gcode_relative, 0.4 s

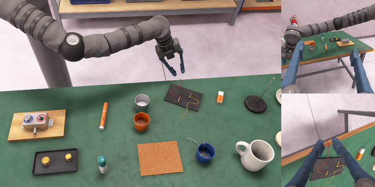R 735 -69 852, 44 5 -90, 84 35 43, 22. L 396 116 1097, 14 -99 -7, -97 -13 -19, 124. Camera 760 -855 1657, -15 60 -79, 96 28 3

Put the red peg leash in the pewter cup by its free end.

T1 G91 G1 X9.5 Y1.0 Z-25.5 A-3.4 B-0.7 C-1.2 S22.2
